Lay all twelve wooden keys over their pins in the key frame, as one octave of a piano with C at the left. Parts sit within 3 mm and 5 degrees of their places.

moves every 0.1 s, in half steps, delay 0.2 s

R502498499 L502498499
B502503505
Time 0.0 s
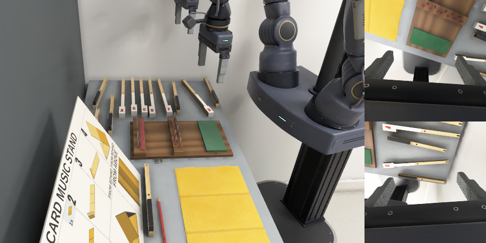C533 R509593558500600500462500593110e581510579 L528598470500600500462500593110e599513449

B506509518
B511517534
B516525549
B519531560
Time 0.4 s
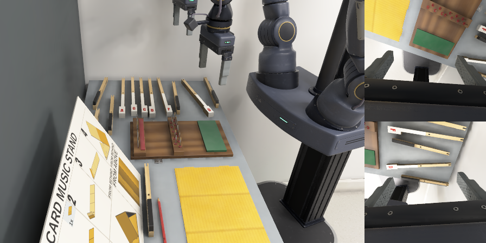C533 R507593551500600500459500591110e579510576 L529598464500600500459500591110e600513446

L503500497 B520533564
B520534564
B519531560
B516525550
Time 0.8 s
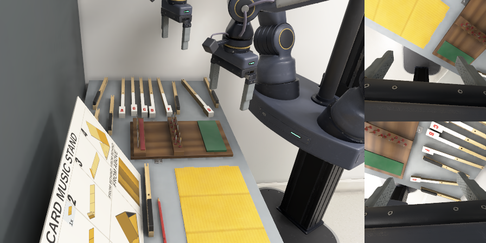C533 R500593511500600500443500582110e567510551 L538598429500600500443500582110e610513427

B511517534
B505509517
hold
hold
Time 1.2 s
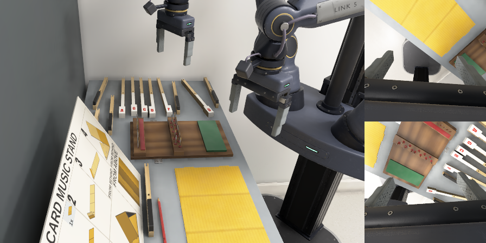C533 R500593482500600500433500574110e560510529 L548598406500600500433500574110e621513413

hold
hold
hold
hold
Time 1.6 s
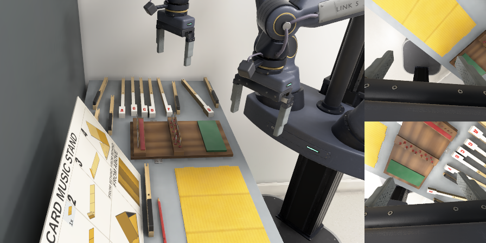C533 R500593482500600500432500574110e560510527 L548598407500600500433500574110e622513412

hold
R502506504500508500460 L519498486
R499516509500518500460 L540498469
R496524517500528500460 L562500450
R492530526500534500500 L577500438
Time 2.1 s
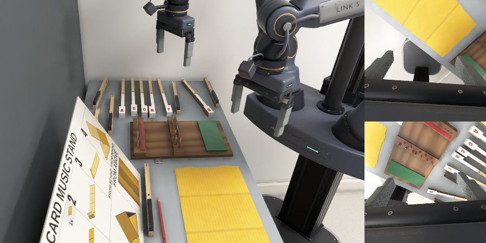C533 R500594483500600500434500575110e560510527 L549598406500600500433500574110e623513411

R488534536500536500500 L582498434
R486536543500538500460 L580498433
R482534548501538503460 L567498446
R483532551501538503460 L546498463500500500500
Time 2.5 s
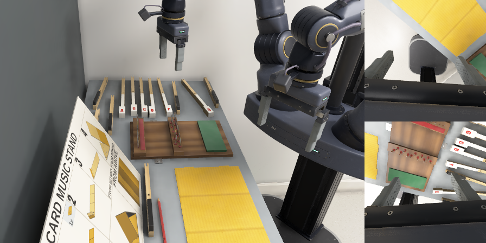C533 R498601488501600500454500589082e558510526 L564598393500600500433500574110e636510408

R481536554500538500473 L525500481
R481536554500538500500 L509500494
R479534553500538500500
R482534553500538500500
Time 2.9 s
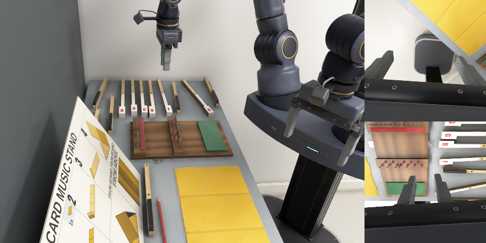C533 R493610501500600500485500599026e555511525 L575598384500600500433499574110e644510406

R483534551502538501500
R483534551502538501500
R482534553499538502500
R480534552499536502500
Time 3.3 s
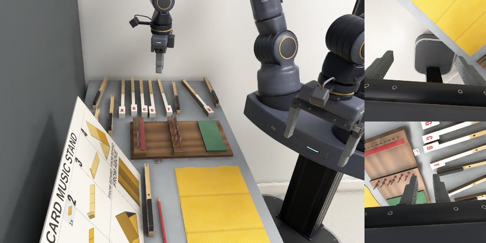C533 R489617511501600500511500599026e551512524 L575598384500600500433500574110e644510406

R480534552502538501500
R482534553502538501500
R482534553500538500500
R482534553500538500500
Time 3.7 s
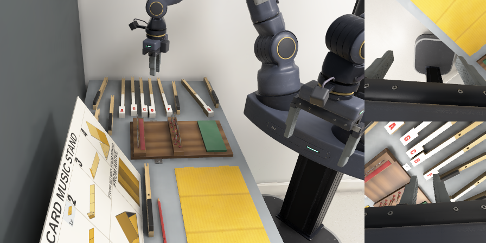C533 R485625522500600500539500592026e544515523 L574598384500600500433500574110e644510406

R482534553502538501500
R481534550501536503500
R482534553499538502500
R482532553500538500500
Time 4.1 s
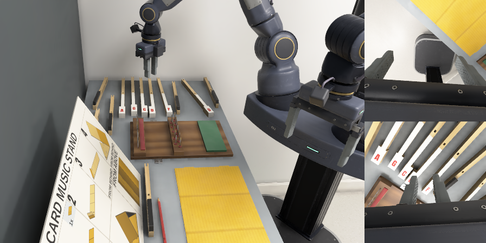C533 R480633533500600500564499577026e536520522 L574598384500600500433500574110e644510406

R481532554500538500500
R483528551500538500500
R483524551502538501500
R483522547502538501500
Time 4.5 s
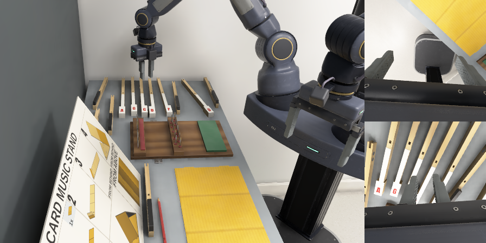C533 R475641545501600500583500556026e528527524 L574598384500600500433500574110e644510406

R487528537502538501500
R491536528502536501500
R494536520499530502500
R497530512499520502500
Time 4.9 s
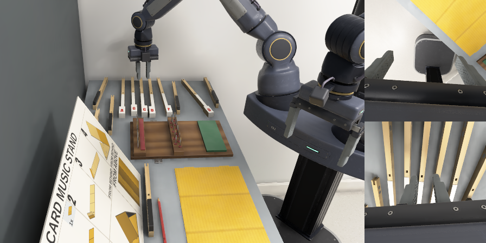C533 R472647555501600500596499529026e521535526 L574598384500600500433500574110e644510406

R499516504502510501500
hold
hold
hold
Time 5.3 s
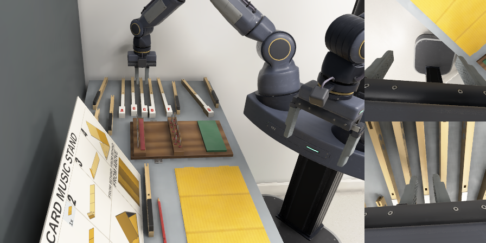C533 R470654558500600500599499513026e517540527 L574598384500600500433500574110e644510406

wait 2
R504496501 L506498499
R506496499
L506498499
hold
